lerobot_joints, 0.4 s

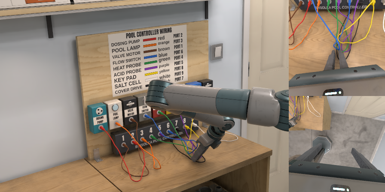R joints -9 135 42 93 -41 108 -147, 425 -378 560, 0 0 -100, 0 -100 0, 128. L joints 95 36 -126 130 38 -79 122, 574 206 20, 55 13 -82, 23 -97 0, 15. Torso joints 667. Base. Camera -643 1184 783, 82 -49 -29, -53 -85 -5
{"right_j1.pos": -9.4, "right_j2.pos": 134.7, "right_j3.pos": 42.5, "right_j4.pos": 93.2, "right_j5.pos": -41.4, "right_j6.pos": 108.1, "right_j7.pos": -147.1, "right_grip.pos": 100, "left_j1.pos": 95.4, "left_j2.pos": 35.7, "left_j3.pos": -125.6, "left_j4.pos": 129.8, "left_j5.pos": 38.3, "left_j6.pos": -78.6, "left_j7.pos": 122.2, "left_grip.pos": 12, "t1.pos": 667.4, "forward.pos": 0.0, "left.pos": 0.0, "turn_left.pos": 0.0}

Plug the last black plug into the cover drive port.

{"right_j1.pos": -9.4, "right_j2.pos": 134.7, "right_j3.pos": 42.5, "right_j4.pos": 93.2, "right_j5.pos": -41.4, "right_j6.pos": 108.1, "right_j7.pos": -147.1, "right_grip.pos": 100, "left_j1.pos": 94.8, "left_j2.pos": 35.9, "left_j3.pos": -125.6, "left_j4.pos": 129.3, "left_j5.pos": 37.4, "left_j6.pos": -78.3, "left_j7.pos": 122.4, "left_grip.pos": 0, "t1.pos": 667.4, "forward.pos": 0.1, "left.pos": 0.0, "turn_left.pos": 0.0}
